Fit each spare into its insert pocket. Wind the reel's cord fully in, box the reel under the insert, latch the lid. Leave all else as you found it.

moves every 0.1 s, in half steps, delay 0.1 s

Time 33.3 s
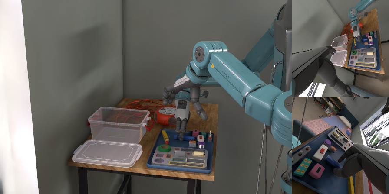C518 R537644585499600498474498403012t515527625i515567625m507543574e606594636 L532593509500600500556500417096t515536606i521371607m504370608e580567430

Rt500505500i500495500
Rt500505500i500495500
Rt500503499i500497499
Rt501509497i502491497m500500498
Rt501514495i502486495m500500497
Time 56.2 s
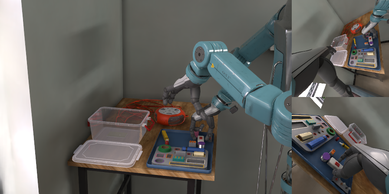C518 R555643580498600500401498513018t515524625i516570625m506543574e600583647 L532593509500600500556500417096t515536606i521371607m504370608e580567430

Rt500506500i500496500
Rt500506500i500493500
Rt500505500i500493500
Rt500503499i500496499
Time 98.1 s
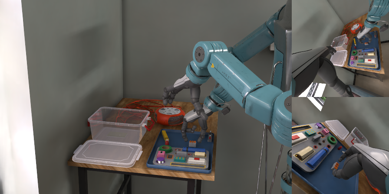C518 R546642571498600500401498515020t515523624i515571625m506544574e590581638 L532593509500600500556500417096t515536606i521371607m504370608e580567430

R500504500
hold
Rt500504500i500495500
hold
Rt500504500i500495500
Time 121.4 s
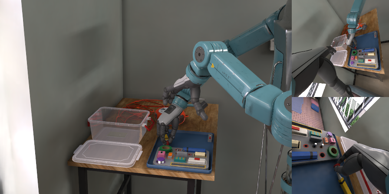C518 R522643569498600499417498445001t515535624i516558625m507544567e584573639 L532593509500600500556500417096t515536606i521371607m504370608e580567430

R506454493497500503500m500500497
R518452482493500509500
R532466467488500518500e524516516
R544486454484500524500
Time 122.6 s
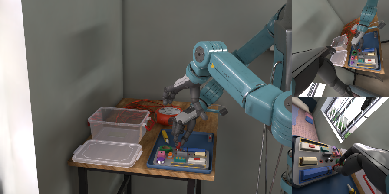C518 R532638557477596485420473447001t515535624i516558625m507544563e596584641 L532593509500600500556500417096t515536606i521371607m504370608e580567430

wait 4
R500502500
R498504501498500501500
R498506501
R498506501
R500504500
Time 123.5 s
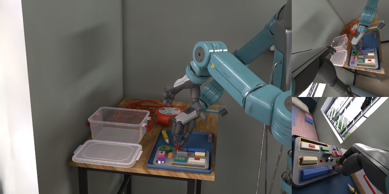C518 R532639557477596484420472447001t515535624i516558625m507544563e596585641 L532593509500600500556500417096t515536606i521371607m504370608e580567430

R502504499
R503504501
R503502503
R503502503502500499500
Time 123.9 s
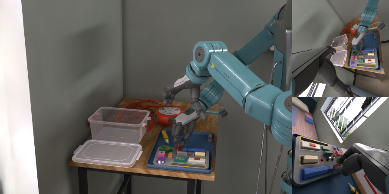C518 R532640557477596484420472447001t515535624i516558625m507544563e597585641 L532593509500600500556500417096t515536606i521371607m504370608e580567430

R500502500504500494500
R497502497513500484500
R491502495519500473500
R491504493519498473500
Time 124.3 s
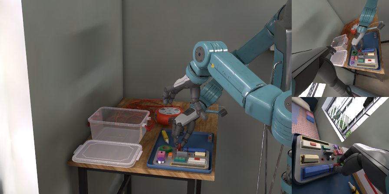C518 R532640557482598488418478446001t515535624i516558625m507544563e594583640 L532593509500600500556500417096t515536606i521371607m504370608e580567430

R491504495514498477500
R494502496508500488500
hold
hold
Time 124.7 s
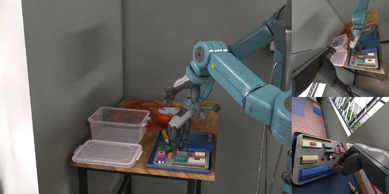C518 R531641557498600498417497445001t515535624i516558625m507544563e585578635 L532593509500600500556500417096t515536606i521371607m504370608e580567430

R500500500500500500500
hold
hold
Rt501508498i501492498
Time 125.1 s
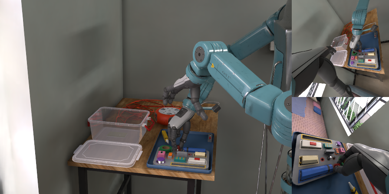C518 R531641556498600499417497445001t515535624i516558625m507544563e585578635 L532593509500600500556500417096t515536606i521371607m504370608e580567430

Rt501500500i500499500
Rt500499500i500501500
Rt500499500i500501500
Rt500498500i500502500
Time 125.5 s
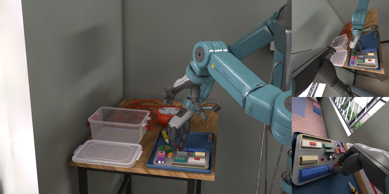C518 R531641556498600499417497445004t515533625i516559626m507544563e585578635 L532593509500600500556500417096t515536606i521371607m504370608e580567430

Ri500502500
Ri500502499
Rm500500502
Rm500498504
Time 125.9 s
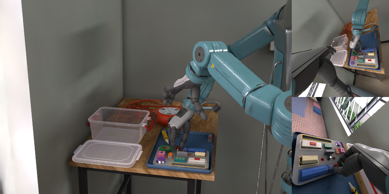C518 R531641556498600499417497445006t515532624i516561625m507544563e585578635 L532593509500600500556500417096t515536606i521371607m504370608e580567430

Rt500499500m500499507
Rm500500505
Rm500500503
Rm500500502
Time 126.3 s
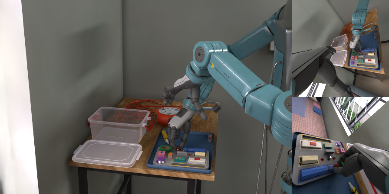C518 R531641556498600499417497445007t515531624i516562625m507543570e585578635 L532593509500600500556500417096t515536606i521371607m504370608e580567430

Rm500500502
R500488500m499500502e493488503
R500470500m499500502
R496460512500506500500t500498500i499502501m500500502
R488462535500514500500
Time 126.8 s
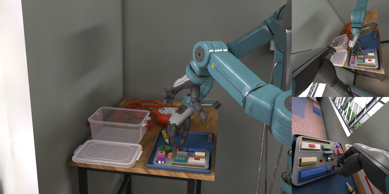C518 R531637557498600499417497445007t515531624i516562625m506542572e584576635 L532593509500600500556500417096t515536606i521371607m504370608e580567430

R481472560500524500500m500501502
R476486577500532500500
R475496586500536500500
R475500586500536500500e522494537
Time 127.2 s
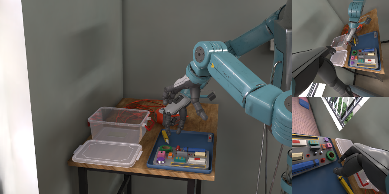C518 R527632570497600499408497462010t515529624i515565626m506543574e586574642 L532593509500600500556500417096t515536606i521371607m504370608e580567430

R476506579500532500500
R479512565500528500500
R486518549502522499500
R490514534502514499500
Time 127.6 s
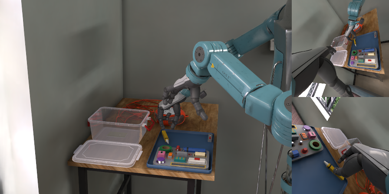C518 R523634585497600499401497483010t515529624i515565626m506543574e591573648 L532593509500600500556500417096t515536606i521371607m504370608e580567430

R495508519501508502500
hold
R500502500500500500500
hold
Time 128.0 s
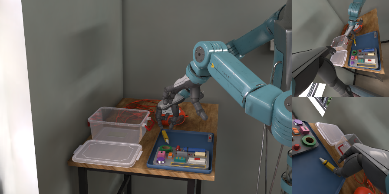C518 R522636589497600500401497488010t515529624i515565626m506543574e592574649 L532593509500600500556500417096t515536606i521371607m504370608e580567430

hold
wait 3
R500510500
R502522499
R502530499
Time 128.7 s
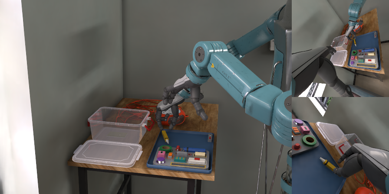C518 R522637589497600500401497488010t515529624i515565626m506543574e592575649 L532593509500600500556500417096t515536606i521371607m504370608e580567430

R500530500
R500526500
R500520500
hold
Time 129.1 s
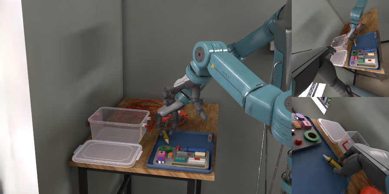C518 R522643589497600500401497488010t515529624i515565626m506543574e593577647 L532593509500600500556500417096t515536606i521371607m504370608e580567430

R500504500
hold
Rt500506500i501493500
hold
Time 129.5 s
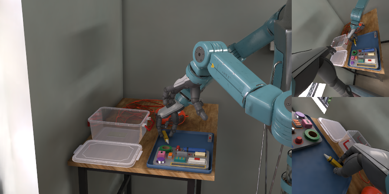C518 R522644589497600500401497488010t515529624i515564626m506543574e593578647 L532593509500600500556500417096t515536606i521371607m504370608e580567430

Ri501493500
Ri501494500
Rt501506498i501492497m500500499
Rt501512496i502487495m500500497
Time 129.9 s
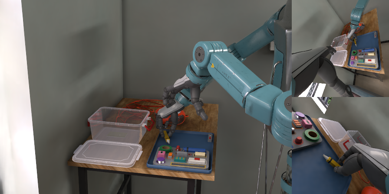C518 R522644589497600500401497488003t515533625i516559627m506543574e593578647 L532593509500600500556500417096t515536606i521371607m504370608e580567430

R500500500t502517494i503484493
Rm500500497
Rt502517495i503484494m500500497
Rm500500497
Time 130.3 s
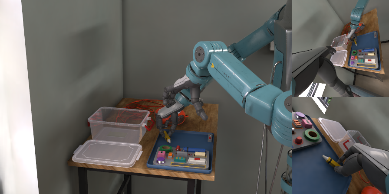C518 R522644589497600500401497488001t515534624i517557626m506544571e593578647 L532593509500600500556500417096t515536606i521371607m504370608e580567430

Rm500500497
hold
Rm500500497
R500496500
R500478500t503516494m500500497
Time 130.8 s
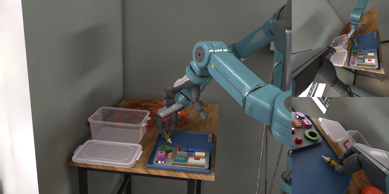C518 R522644589497600500401497488001t515534624i518557626m506544567e593578647 L532593509500600500556500417096t515536606i521371607m504370608e580567430

R501460497500498500500e491478515
R503454486500492500500m500501498
R506458472501484497500
R511474452502474495500
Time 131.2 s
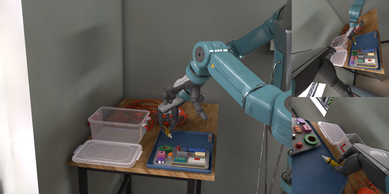C518 R522637588497600500401497486001t515534624i518557626m506544564e592574649 L532594509500600500556500417096t515536606i521371607m504370608e580567430

R514490440504468494500
R515498436504464494500
R515500436504464494500
R515500436504464494500
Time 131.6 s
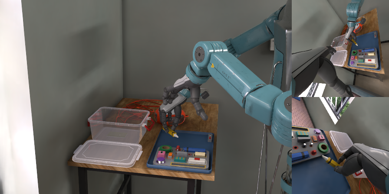C518 R525634576501600502407501465002t515534624i518557626m506545564e587572645 L532594509500600500556500417096t515536606i521371607m504370608e580567430

R515500436504464494500
R514498434504464494500e467484462
R516500433504464494500t504516495m500500499e467482457
R515500436502464495500
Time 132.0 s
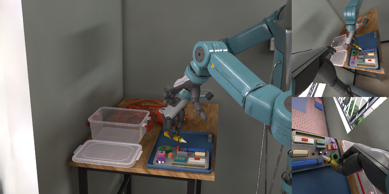C518 R528634563504600506419507441002t515534624i518557626m506545564e580570637 L532593509500600500556500417096t515536606i521371607m504370608e580567430

R515500436502464495500
R516500435504464494500
R516500435504464494500
R515498436504466494500
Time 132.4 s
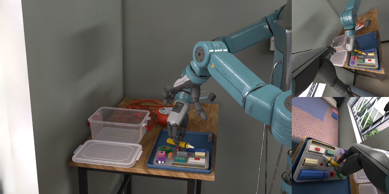C518 R531634549506599510438511422002t516534624i518557626m506545563e574567627 L532593509500600500556500417096t515536606i521371607m504370608e580567430

R514498434502466495500
R516500433502464495500
R515502437504466494500
R512510450504472494500
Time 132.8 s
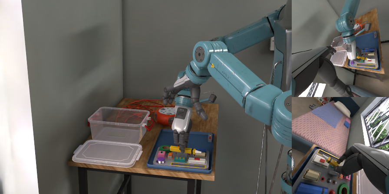C518 R534634535507599514460515409002t516534624i518557626m506545563e570566613 L532593509500600500556500417096t515536606i521371607m504370608e580567430

R508520462501480497500e509518449
R507524480500488500500e513524469
R504522494500496500500
R500514500
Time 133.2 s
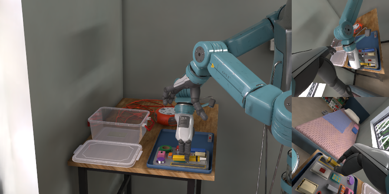C518 R536637527507598517476518405002t516534624i518557626m506545563e571569602 L532593509500600500556500417096t515536606i521371607m504370608e580567430

R498506501
hold
hold
hold
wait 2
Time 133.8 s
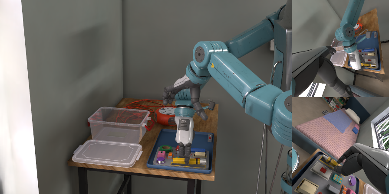C518 R536639527507598517476518405002t516534624i518557626m506545563e572570602 L532593509500600500556500417096t515536606i521371607m504370608e580567430

R498502501499496498500
R497506503498492494500
R499508503
R500506500497496499500
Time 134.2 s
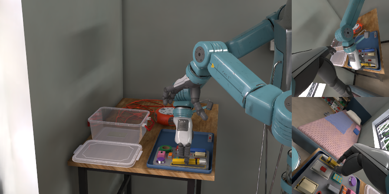C518 R536640527509598516479518404002t516534624i518557626m506545563e572570601 L532594509500600500556500417096t515536606i521371607m504370608e580567430

R499504498
R500504500500500500500
R497504499
R497504497
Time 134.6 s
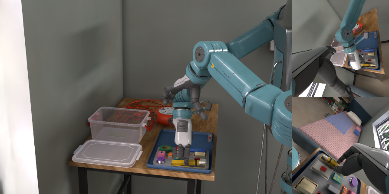C518 R536641527509598515480517403002t516534624i518557626m506545563e573570600 L532593509500600500556500417096t515536606i521371607m504370608e580567430

R495502498498500501500
R496502500494500502500t504516495
R499502503484500504500
R502500506475500508500
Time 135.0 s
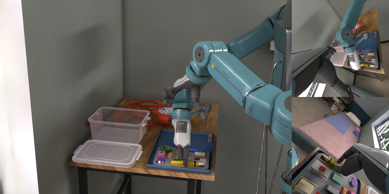C518 R535641527508599513480514403002t517534624i518557626m506545563e573571600 L532593509500600500556500417096t515536606i521371607m504370608e580567430

R501498508474500506500
R501500508478500505500
hold
hold
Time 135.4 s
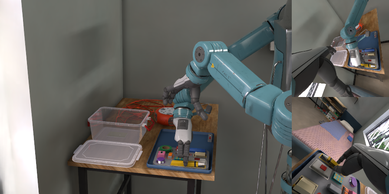C518 R535641527503600496480497402002t517534624i518557626m506545563e576576609 L532593509500600500556500417096t515536606i521371607m504370608e580567430

R500500500
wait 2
Rt501508497i500492497
Rt500499500i500499500
Ri500501500
Rt500499500i500502500
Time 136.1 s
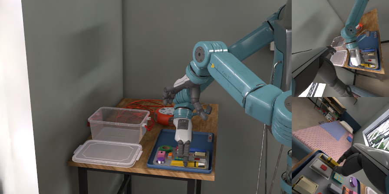C518 R535641527503600496480497402004t517533624i517558626m506545563e576576609 L532593509500600500556500417096t515536606i521371607m504370608e580567430

Rt500498500i500502500
Rt501497500i500502500
Rt501496500i500503500
Rt501496500
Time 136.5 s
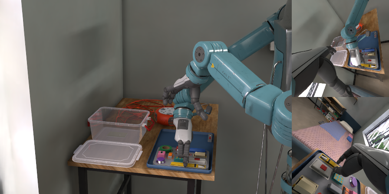C518 R535641527503600496480497402007t517531624i517561626m506545563e576576609 L532593509500600500556500417096t515536606i521371607m504370608e580567430

hold
Rt500497500
Rt500497500
hold
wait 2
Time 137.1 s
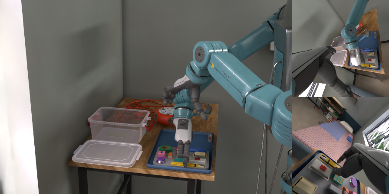C518 R535641527503600496480497402010t518529624i517563626m506545563e576576609 L532593509500600500556500417096t515536606i521371607m504370608e580567430

R501488502t500498501
R501468502
R506458515t500500501i500501500m500500502
R520464539498500501500t499503500i499501499m500499506e497486562
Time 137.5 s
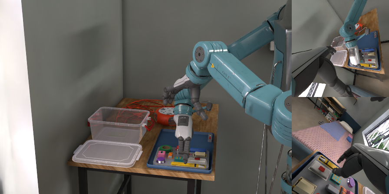C518 R535637528503600496480497402012t517527625i517563626m506545563e575575611 L532593509500600500556500417096t515536606i521371607m504370608e580567430

R534476566i498500499
R545488588501500502500t498503499m500500506
R551496598m500501504
R553500602500500500500t499501500m500501503
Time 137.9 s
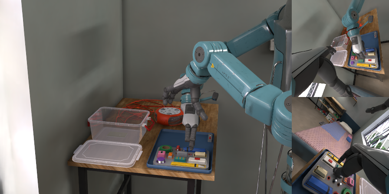C518 R543633543501600496479496402009t516530624i515564625m506544570e578573627 L532593509500600500556500417096t515536606i521371607m504370608e580567430

R551500602500500500500m500500504
R552500600t500504499i501495499m500499502
R551502598501500502500t500502500i500498500m500499502e557476587
R547508593t500504499i500497499
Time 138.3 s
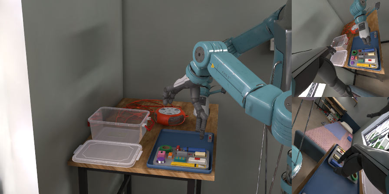C518 R554632564500600496479496402006t516532624i516561625m506544573e590572649 L532593509500600500556500417096t515536606i521371607m504370608e580567430

R541512583t501508498i501493498m500500498
R534514568t500501500i500499500m500500501
R527512549500498500500t500504499i501496499m500500499
R518510534t499496502i499504502m500500502
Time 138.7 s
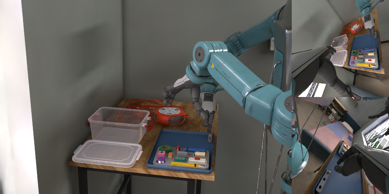C518 R562635580499600496479496402000t516536623i516558624m506543573e602567662 L532593509500600500556500417096t515536606i521371607m504370608e580567430

R509506518
R503502507t499496501
hold
hold
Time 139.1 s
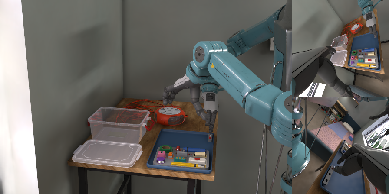C518 R564636583499600496480496402004t515533625i516561626m506543574e605566665 L532593509500600500556500417096t515536606i521371607m504370608e580567430

hold
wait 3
R500514500
R497526499503502501500
R499530498
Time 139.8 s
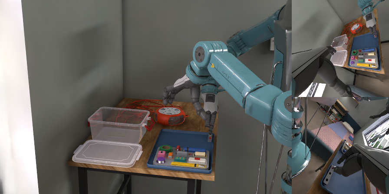C518 R564638583499600496480496402004t515533624i516561626m506543575e605566665 L532593509500600500556500417096t515536606i521371607m504370608e580567430

R499524498500500500500
hold
R501504502
hold
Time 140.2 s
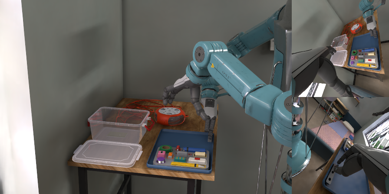C518 R564641583499600497480496402004t515533624i516561626m506543575e605569663 L532593509500600500556500417096t515536606i521371607m504370608e580567430

Rt500505500i501494500
hold
Rt500505500i501493500
Rt500505500i501494499
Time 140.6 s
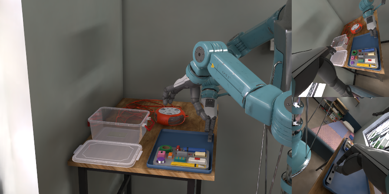C518 R564641583499600497480496402000t515536624i516556626m506543575e605568664 L532593509500600500556500417096t515536606i521371607m504370608e580567430

Rt500501500i500497499
Rt501505498i501494497m500500498
Rt501507497i501493497m500500497
Rt501508497i501492498m500500497
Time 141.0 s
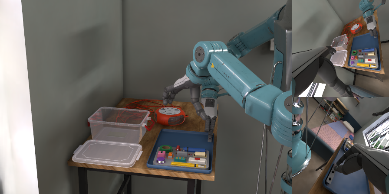C518 R564641583499600497480496402000t515537625i516554625m506543574e605568664 L532593509500600500556500417096t515536606i521371607m504370608e580567430

Rm500500497
Rm500500497
Rm500500497
hold
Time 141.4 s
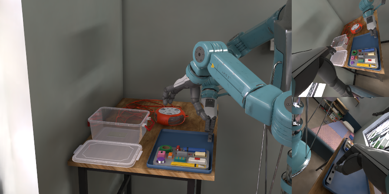C518 R564641583499600497480496402000t515538624i516554626m507543569e605568664 L532593509500600500556500417096t515536606i521371607m504370608e580567430

Rm500500497
R500498500
R500488500
R500474500m500501498
R498458496
